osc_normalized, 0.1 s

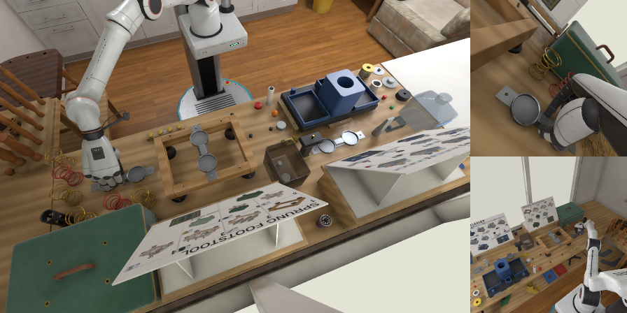R 683 -568 23, -1 -15 -99, 100 -5 -1, 7, tips 21 47 177, 22 87 179, 9 62 105, -14 57 94, -30 56 84. Base. Camera 1149 -249 798, -44 15 -89, 36 93 -2

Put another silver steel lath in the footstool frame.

[0.000, 0.000, 0.000, 0.000, 0.000, 0.000, 1.00, 0.009, 0.057, -0.030, 0.012, -0.054, -0.033, 0.000, 0.001, -0.008, 0.000, 0.000, 0.000, 0.002, 0.001, -0.007, 0.000, 0.000, 0.000]
